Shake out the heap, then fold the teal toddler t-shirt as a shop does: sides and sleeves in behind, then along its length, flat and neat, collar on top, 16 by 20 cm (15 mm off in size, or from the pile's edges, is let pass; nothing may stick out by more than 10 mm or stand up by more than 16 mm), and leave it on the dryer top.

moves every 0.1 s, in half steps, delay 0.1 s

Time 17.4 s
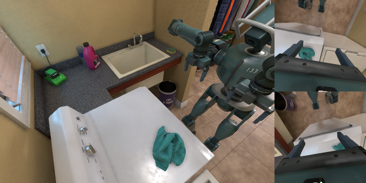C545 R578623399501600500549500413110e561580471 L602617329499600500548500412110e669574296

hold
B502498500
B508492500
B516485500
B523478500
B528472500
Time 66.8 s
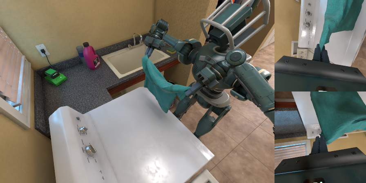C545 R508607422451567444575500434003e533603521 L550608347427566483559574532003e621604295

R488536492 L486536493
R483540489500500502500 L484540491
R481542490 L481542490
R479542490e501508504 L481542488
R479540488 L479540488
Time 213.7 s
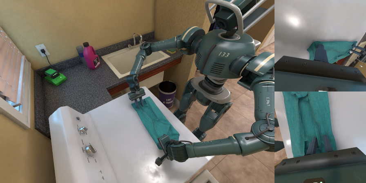C545 R496683392522589460412500452024e512618482 L521684325472583549460444573000e606612300

R475500543
R473500545
R475500545
R478502540
R481502533
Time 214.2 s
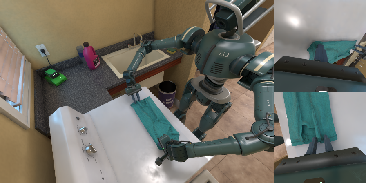C545 R489683404522589460412500452024e514618489 L521684325472583549460444573000e606612300

R485502524
R489500517
R492492510502500502500
R491482506505498503503
R490468502507494505500
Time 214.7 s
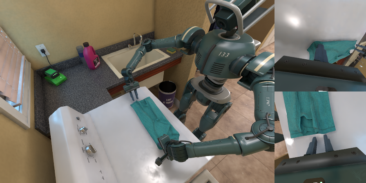C545 R487681409521590462413500451026e514616492 L521684325472583549460444573000e606612300

R490456500510492506500
R492448500512492506500
R490448500512492508503
R490454500512492508500e493468487
R494464499510492506500e493472485
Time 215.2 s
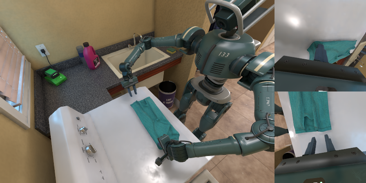C545 R484668409518594472417500445030e512609489 L521684325472583549460444573000e606611300

R496480499
hold
hold
hold
R503500487500508500500 L503500497497500497500
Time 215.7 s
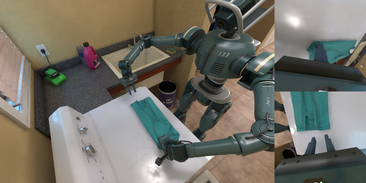C545 R484666409517595474418500443030e512607488 L521684325472583549460444573000e606612300

R509498475500516500500 L507486494497500495510
R511496467500520500500 L506472492495500495507
R515494466500520502500 L508462492495500497507
R516494463500520502500 L506460492495500497500
R516494461498522502500 L507464494493498495503
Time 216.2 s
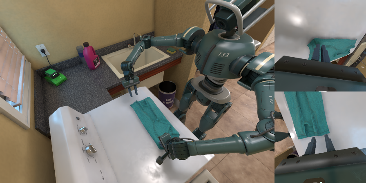C545 R487664401512595472409499458030e511607485 L523676323475586545458448575006e608606298

R517494457498522500500 L508470500490496500500
R518494455498522500500 L511472504489494505504
R520494452500524502500 L516474507485492507500
R522494452500524502503 L521474510479490509504
R521492450498524502500 L527476512478490509500
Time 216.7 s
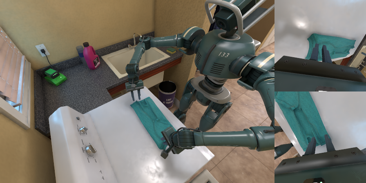C545 R492663389505595470402498479033e510606477 L527669324469590532455457578017e614597295

R521492448498524500500 L532476515476488512504
R523492448500524500500 L537476516472486513500
R522492446500524502500 L539476518472486513504
R524490445498524502500e499484451 L539478518472486513500e515478503
R524490445498526502500 L539478518472484513504
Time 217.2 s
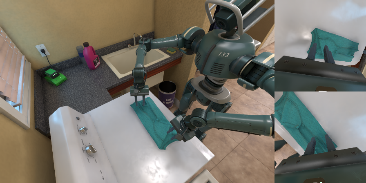C545 R498661374497595470400497501033e509603465 L537662329456590504450472582025e623586294

R524492443498526502500 L537478516473484515500
R524492443498526500500 L534480515475486514503
R524492443498526500500 L530482514476488512500
R524492445500524502500 L527484512479488509504
R524492445500524502500 L521488510483490508500
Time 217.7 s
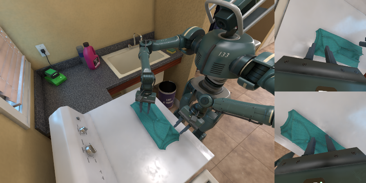C545 R504658359488595471403496525033e511601450 L546657333447582478442484580036e624584294

R524492445498526502500 L516490507485494507500
R524492445498526500500 L512492506489496505500
R523492448498524500500 L507494505493496504500
R523490448500524502500 L503496503495498503500
R523492450500524502500 L505496503494498501500
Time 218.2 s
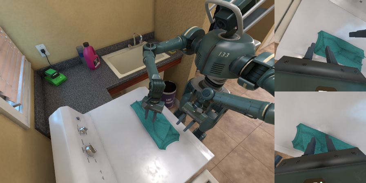C545 R511656345481595475412494547033e517599433 L549655334444576468439488579036e620584295

R524492451498524502500 L505496503494498501500
R522492454498524502500 L503496503494498501500
R520492454498522500500 L503498505494498501500
R519494457500522500503 L503498503494498501500
R517494459500522502500 L502498502
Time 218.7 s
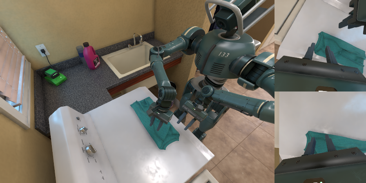C545 R516654332475595480425494565036e527598418 L550654335444574463438492578036e617583296

R518494463498522502500 L503498503496500501500
R517494465498520502500 L503498503497500503500
R515496468500520500500 L501498504497498503500
R514496470500520500500 L502498502496498501500e487492507
R511496475498518502500e543516465 L502498500496498501500
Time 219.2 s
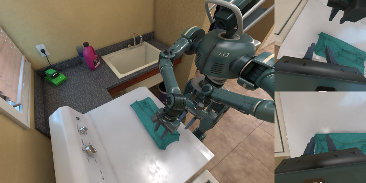C545 R521653322470594485439493579036e540599406 L550653336443572460437493578036e614583297

R505498487498510502500e525518482 L500498500
R502502498500504500500
hold
hold
hold
hold
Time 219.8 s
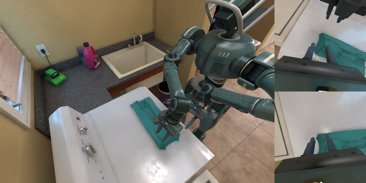C545 R521652321469594486443493582036e543601403 L550653336443571459437494577036e614582298

R500500500
R500498500
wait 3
R500504500 L500504500
R500516500e500516500 L500516500e498516500
R500532500e500532500 L500532500e498530500
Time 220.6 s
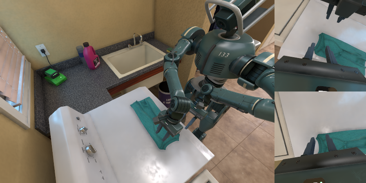C545 R521653321469594486443493582036e543602403 L550654336443571459437493577036e614584298

R500546500e500542500 L500546500e498542500
R500552500e500546500 L500550500e498548500
R500548500e500546500 L500548500e498548500
R500542500e500542500 L500542500e500544500
R500538500e500540500 L500540500e500540500
